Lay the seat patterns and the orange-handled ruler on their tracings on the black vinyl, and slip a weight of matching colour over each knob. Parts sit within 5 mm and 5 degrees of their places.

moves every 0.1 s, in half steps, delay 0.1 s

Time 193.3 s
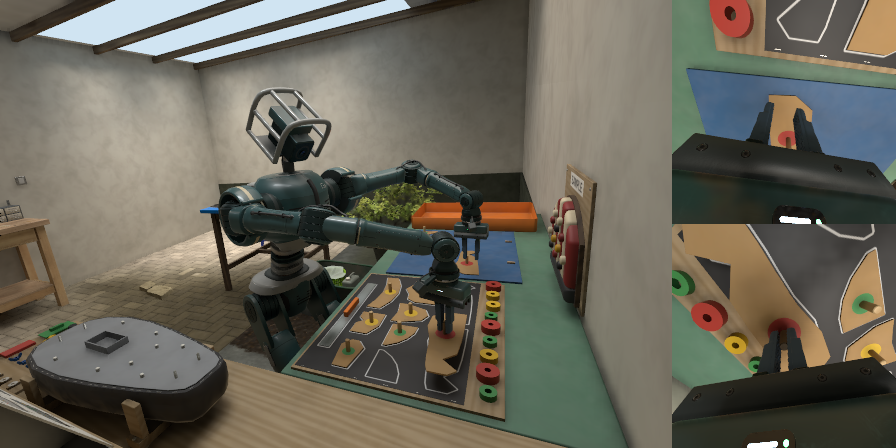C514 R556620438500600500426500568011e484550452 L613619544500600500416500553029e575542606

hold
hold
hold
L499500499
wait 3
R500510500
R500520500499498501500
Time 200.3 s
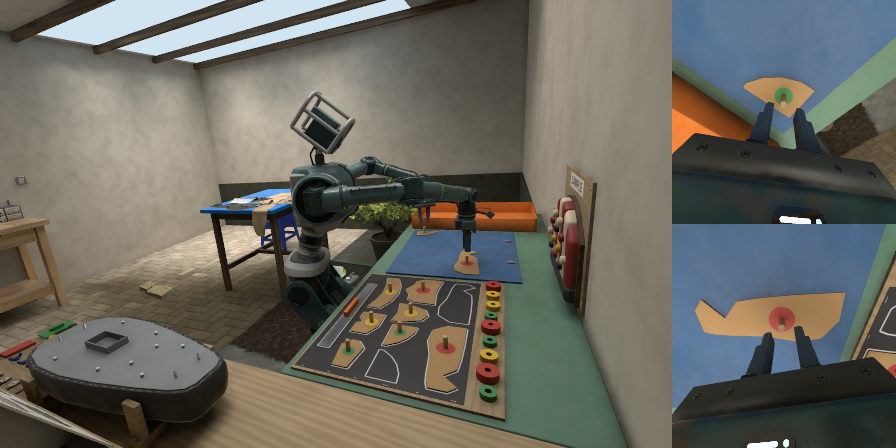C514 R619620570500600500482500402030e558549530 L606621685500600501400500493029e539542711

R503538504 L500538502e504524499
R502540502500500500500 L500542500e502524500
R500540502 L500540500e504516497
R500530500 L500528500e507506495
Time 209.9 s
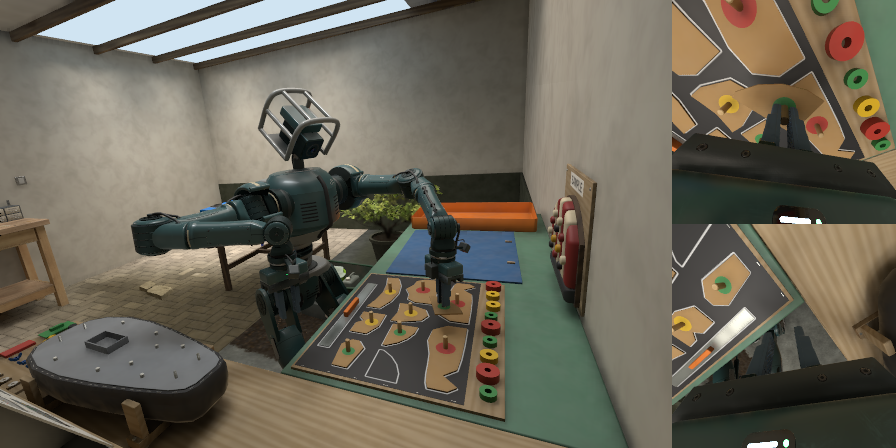C514 R457603442500600500419500441030e386545447 L559617460500600500525500403010e561544537

B498476435
B499478442
B499480450
B499484459
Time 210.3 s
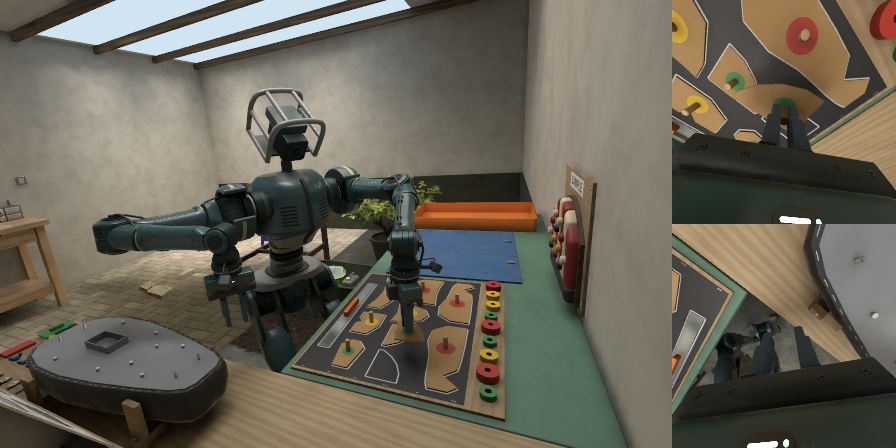C514 R426603439500600500409500458030e357545457 L529617436500600500506500400010e546544510

B499488467
B500491476
B500494486
hold
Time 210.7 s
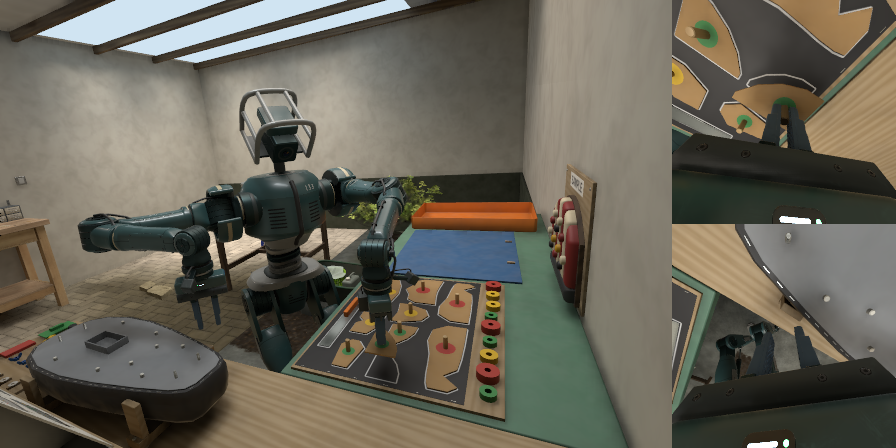C514 R411603439500600500406500466030e342545465 L514617427500600500497500400010e535544497

hold
hold
hold
hold
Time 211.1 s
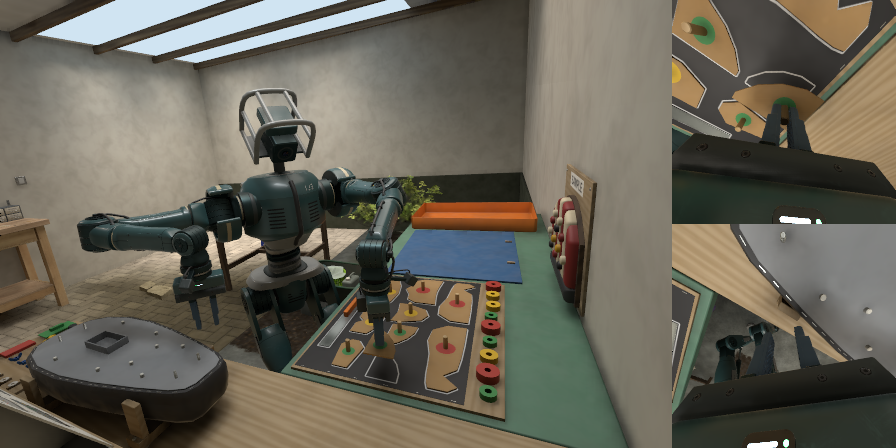C514 R411603439500600500406500466030e341545465 L513617427500600500497500400010e535544497

L502514501
L506530501
L506546501
L503552499498502499500
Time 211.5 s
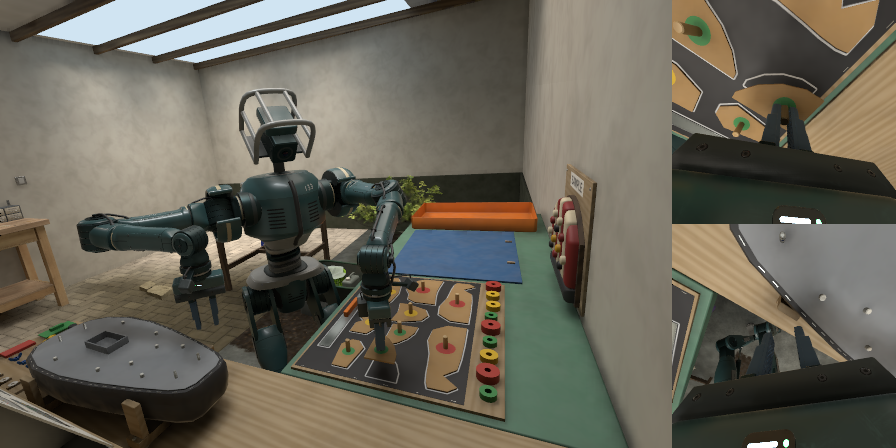C514 R411603439500600500406500466030e341545465 L514621427500600500497500400010e535546496

L500550500
L500540500
L500526500
L500514500
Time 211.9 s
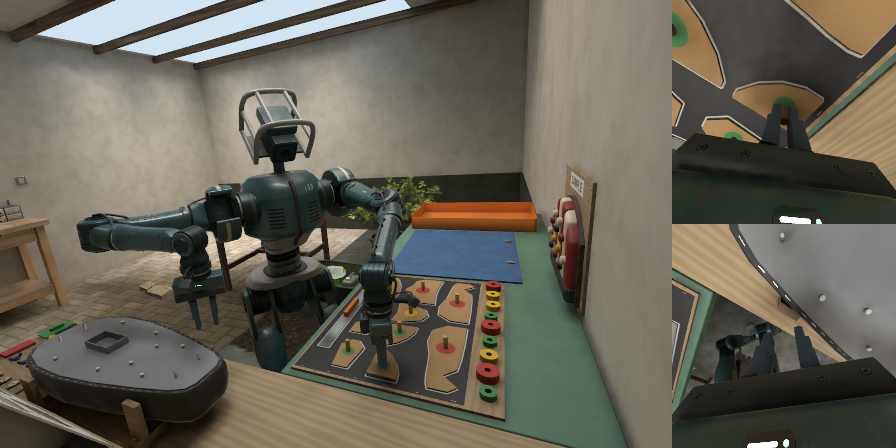C514 R411603439500600500406500466030e341545465 L514632427500600500496500400010e534552496

hold
hold
R500500500500500500524 L500502500500500500538
hold
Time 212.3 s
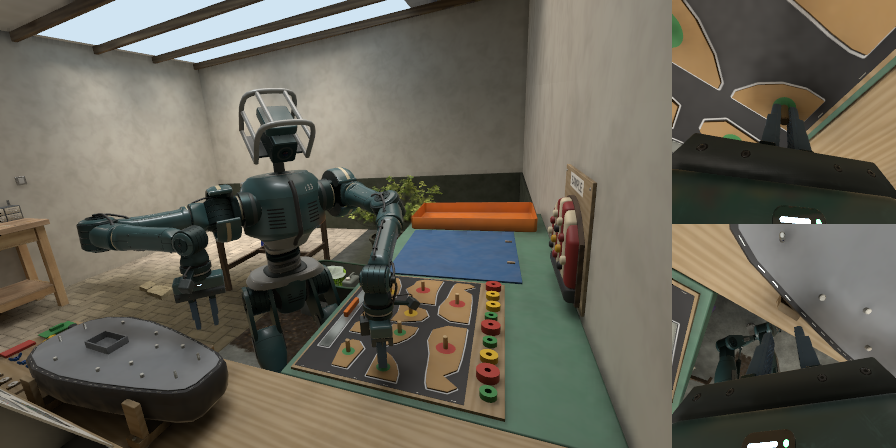C514 R411603439500600500406500466030e341545465 L514632427500600499496499400010e533553496

hold
hold
L500500500
hold
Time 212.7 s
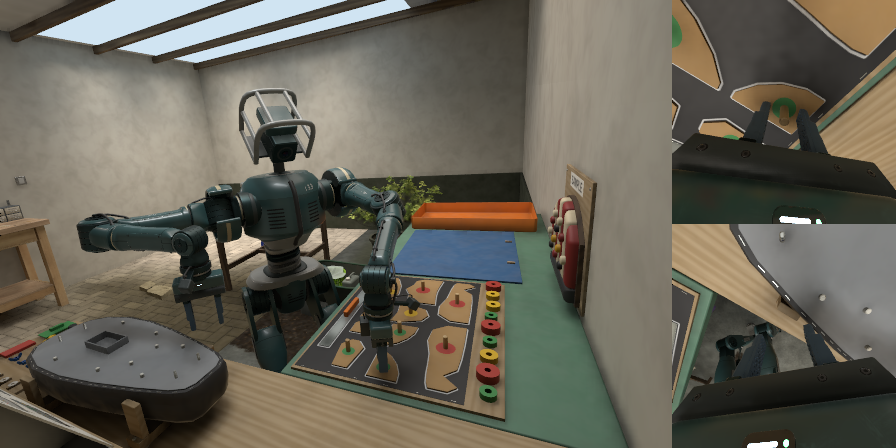C514 R411603439500600500406500466054e341545466 L514633427500600499496499400043e533553496

hold
hold
L500488500
L500464500
R503502499e498500499 L504446500500502500500e510462503
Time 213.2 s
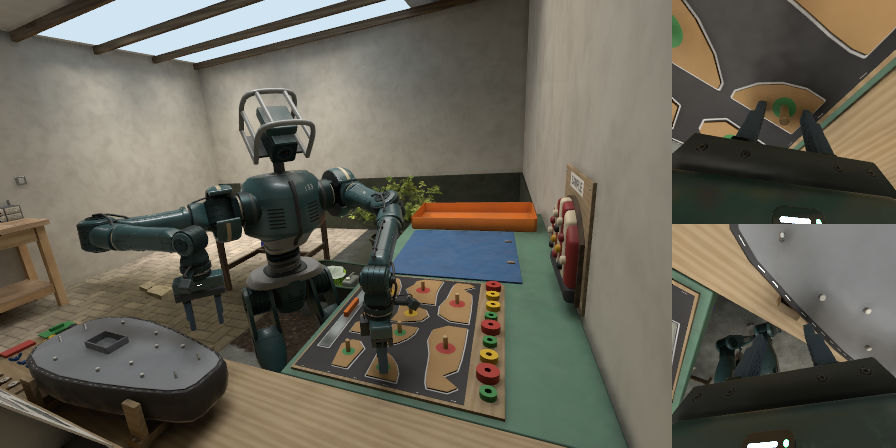C514 R411603439500600500406500466054e341545466 L514632427500600499496499400048e534553496

R507502499500502500500e506496492 L512442504502506501500e511458508
R522506498500508500500 L530454516502516501500
R540510496500512500500 L556470527500532500500
R555514495500516500500 L578482537500546500500
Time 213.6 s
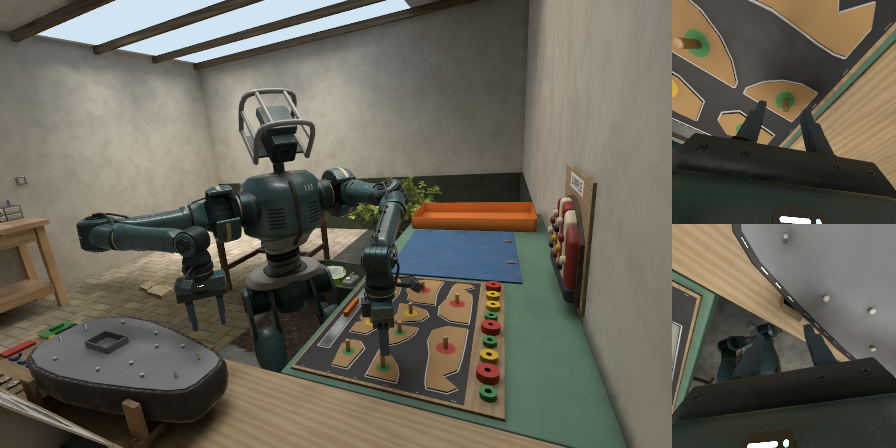C514 R413604439500600499405500469054e342544463 L517620428500600500490500401048e538545498

R563516493500520500500 L589488545500554500500
R564516491500520500500 L595492548502556501500e567488553
R565516493500520500500 L596494546502556501500e559494551
R565518493498520499500 L593496547500556500500e556500552
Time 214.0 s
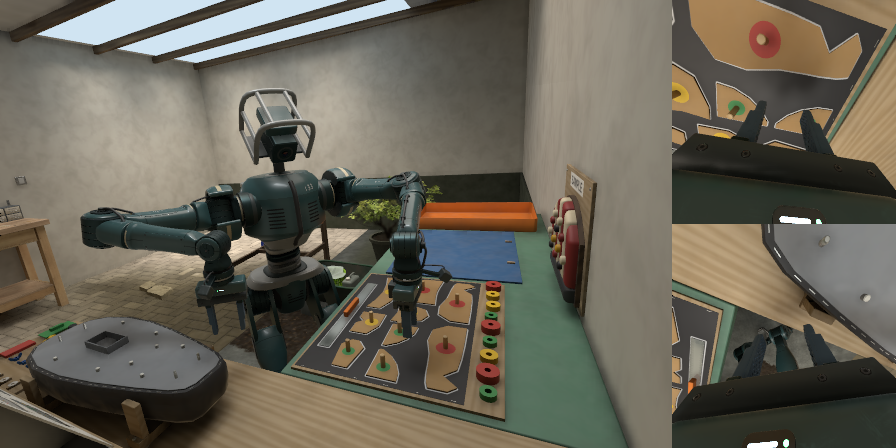C514 R426607437499600500402499482054e354539453 L536617437500600500453500412048e553542508

R565518493498520499500 L593498547500556500500e551500554
R565516493501522498500 L593500547500556500500e544502550
R566516492501522498500 L595502548502556501500e537502549
R566516492500520500500 L595502548502558501500
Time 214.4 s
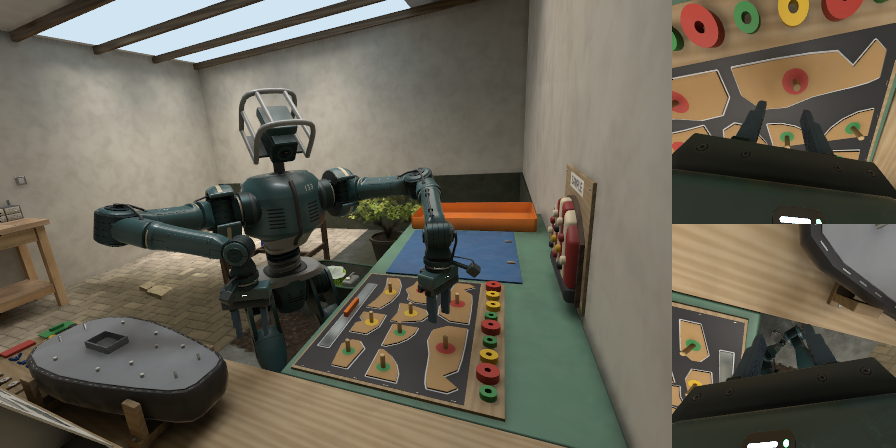C514 R440611436500600500400500499054e369537444 L557617448500600499421499439048e564542520

R565518493498520499500 L594504545500556500500
R565518493498520499500e567498481 L596506546500556500500
R565516493500520500500 L593508547500558500500
R563516493500520500500 L589512545500554500500
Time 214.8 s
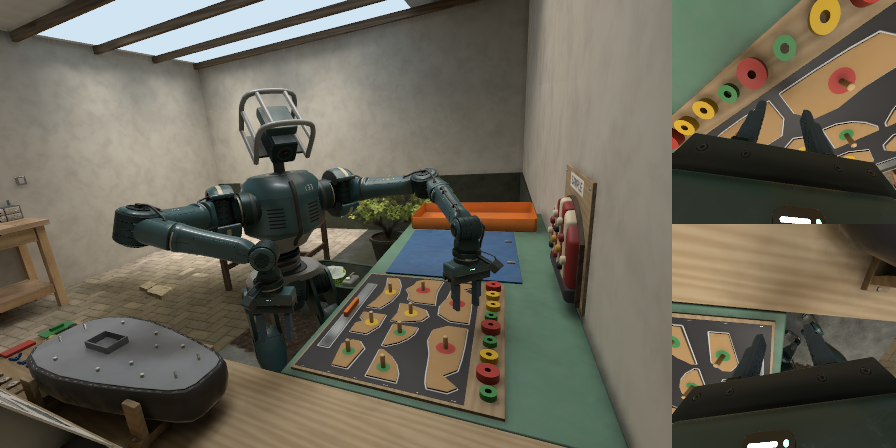C514 R455615434500600500401500514054e384536439 L578617458499600500402499478048e571544531

R557516494499518497500 L582518541500550500500
R544512494499514497500 L563520531500540500500e505508516
R525506495500508500500 L537518520501524498500e502504505
R510502498 L519514508501512498500
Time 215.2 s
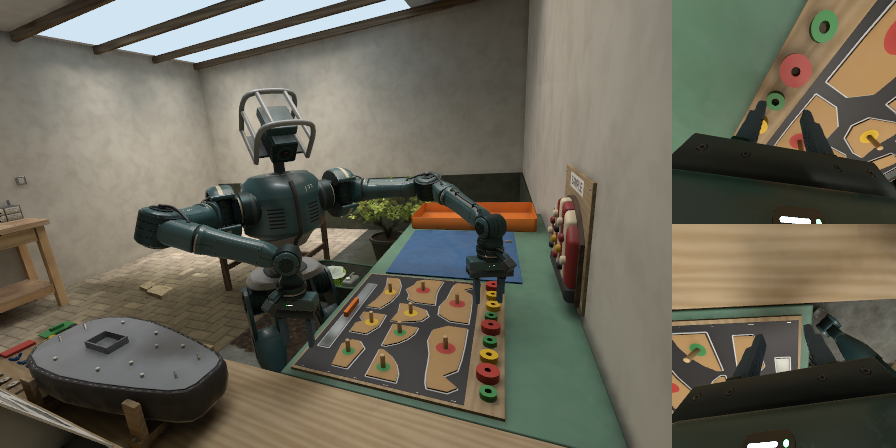C514 R467618433500600500404500528054e397538437 L596621467499600500401499514048e574547537

L505510503
R500500500
R500500500 L498500499
hold
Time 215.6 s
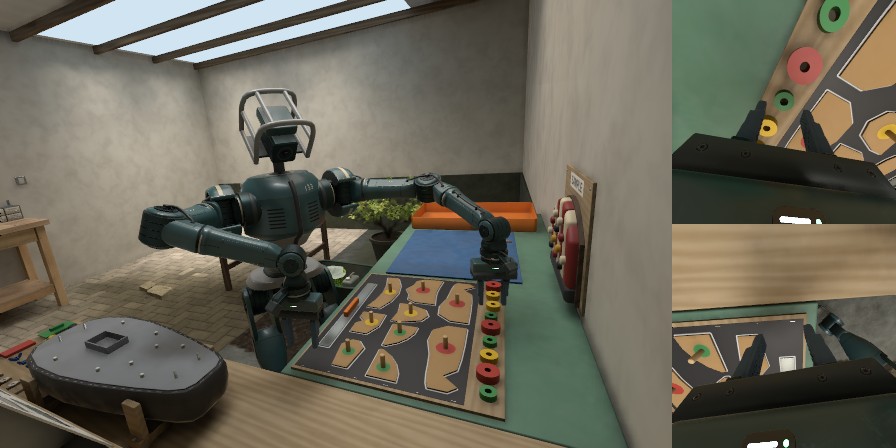C514 R469618433500600500404500529054e398538437 L598623468499600501402499520048e574548536

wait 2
L500500500
L502500501
R502502501
hold
R500500500
hold
L500502500
L499508502498500499500
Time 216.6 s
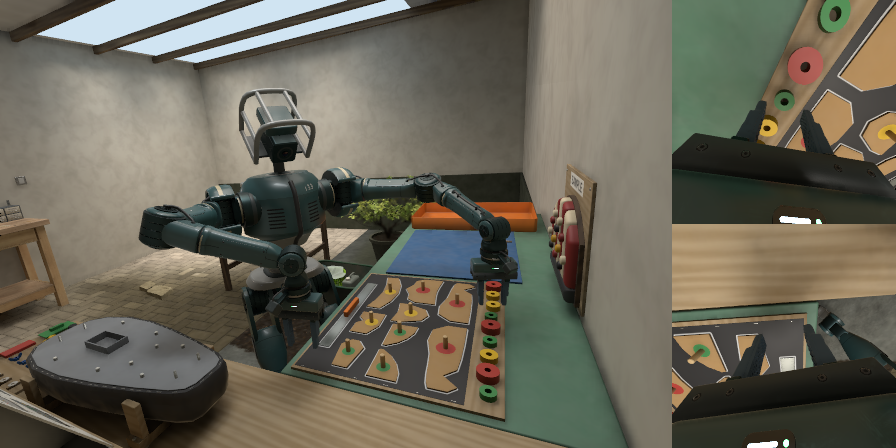C514 R469618433500600500404500529054e399539436 L598623468500600501402500520048e574548536

L498516504496500498500
L498526504
L499534502
L501536498
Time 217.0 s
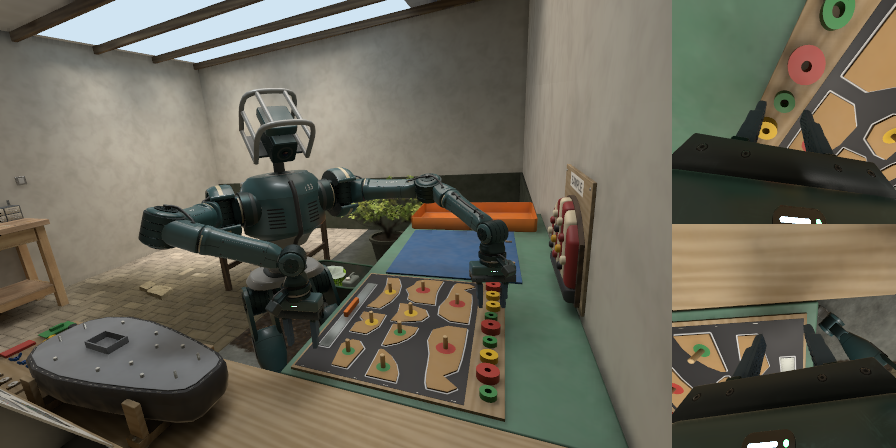C514 R469618433500600500404500529054e398538436 L598627469500600499402501520048e575550538

L501534498
L500524500
L500516500
hold
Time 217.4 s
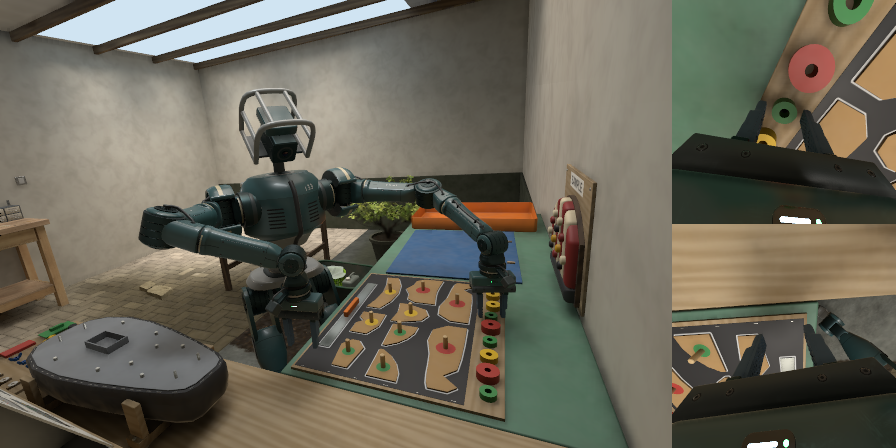C514 R469618433500600500404500529054e398538437 L598634469500600499402500520048e574554536

hold
hold
L500500500500500500473
hold
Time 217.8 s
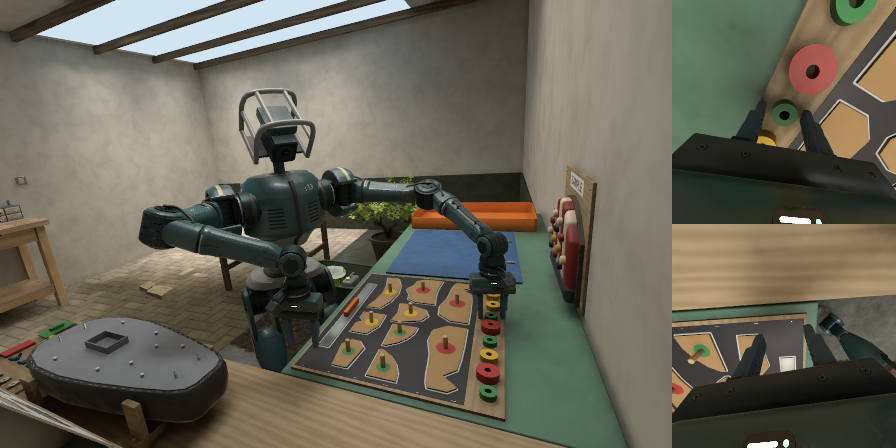C514 R469618433500600500404500529054e398538437 L598635469500600499402501520048e574554536

hold
hold
hold
hold
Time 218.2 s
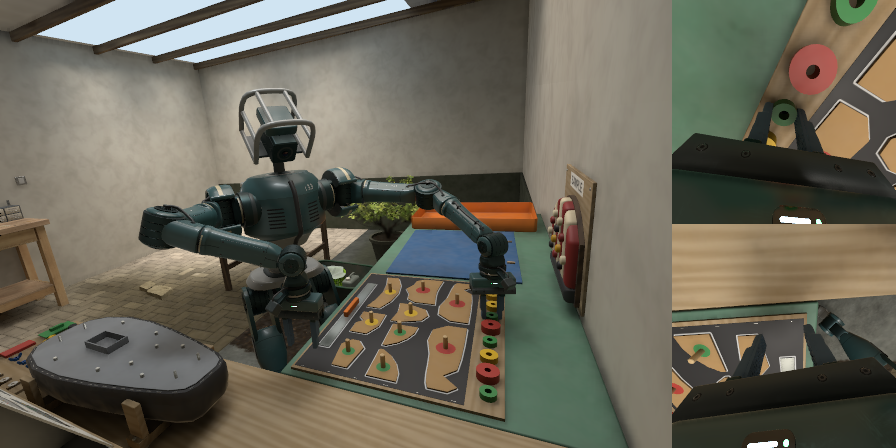C514 R469618433500600500404500529054e398538437 L598635469500600499402501520031e574554536

L500486500
L498458499
L496436500500498500500
L488432501500496500500e505460512
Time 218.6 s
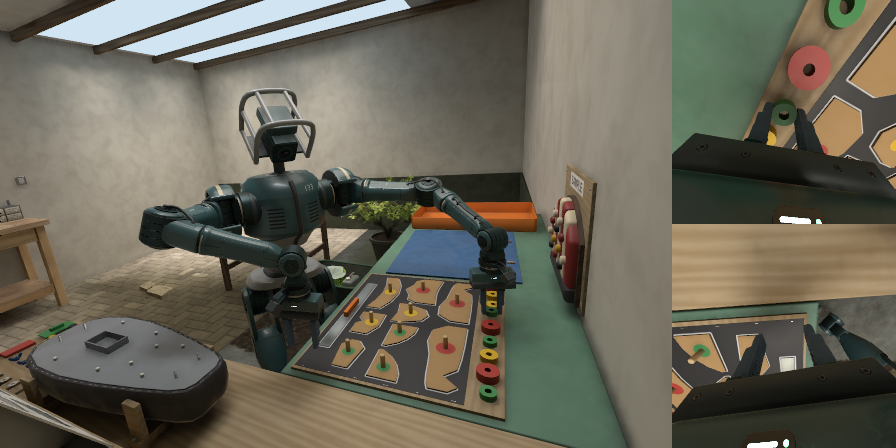C514 R469618433500600500404500529054e398539436 L598629468500600499402501519031e574552537

L468444497500490500500
L440464493502480501500
L419480491502472501500
L406488489500468500500
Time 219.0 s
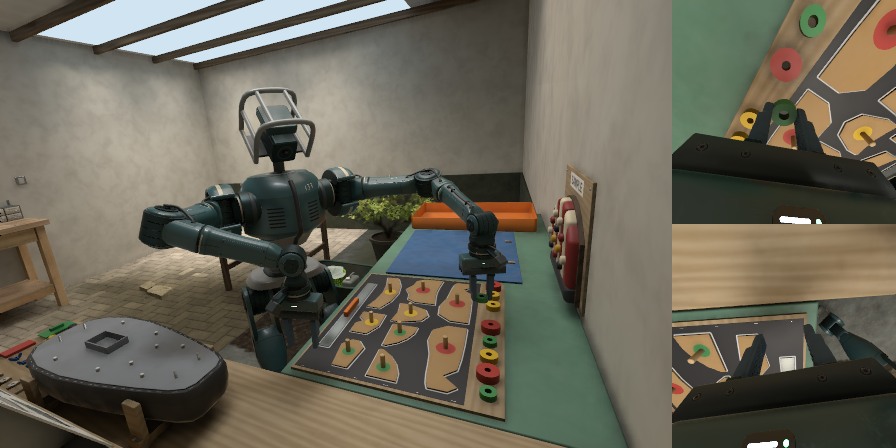C514 R469618433500600500404500529054e399538436 L588618468501600500400501508031e575545540

L400492488500466500500e495482493
R500500500500502500500 L399496490500466500500e491478484
L399498490499466502500
L399500490499466502500
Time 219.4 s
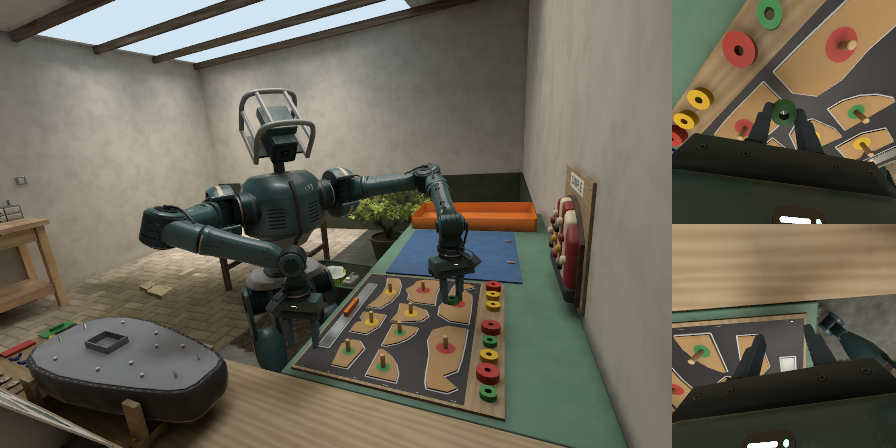C514 R469619433500600500404500530054e399539436 L566617465501600500401501483031e574541538

L400502488500466500500
R499500497 L400506488502466501500e479492459
L404510490501468503500e474490455
L413516490500470500500e475500457
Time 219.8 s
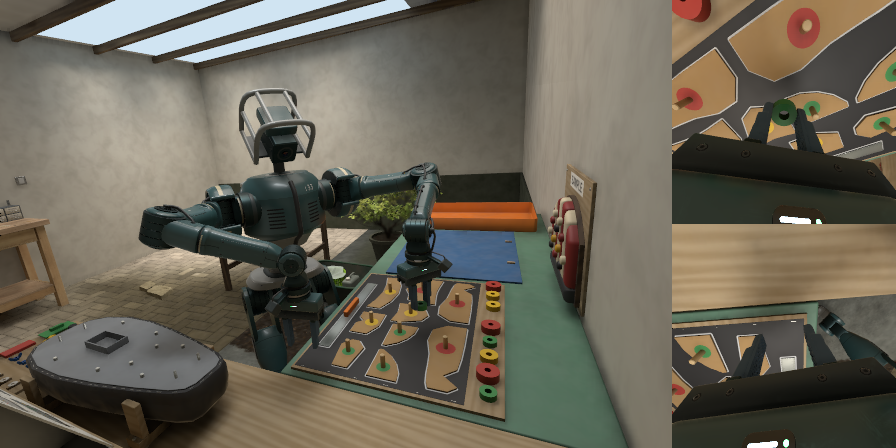C514 R469618432500600500404500530054e398539437 L544618463501600500409500459031e571539531

L431520493500476500500e479506466
L457520495499484502500
L481514497
L494508499
